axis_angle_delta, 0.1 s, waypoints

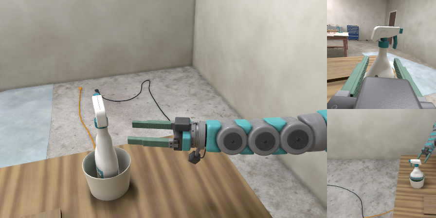R 684 -10 1028, 100 -1 0, -1 -100 0, 56. Camera 570 597 1483, 6 -84 -53, -100 -7 0

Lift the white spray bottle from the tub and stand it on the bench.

position: 2.5 -0.4 -0.5; rotation: -0.90 -0.44 -0.04 0.1
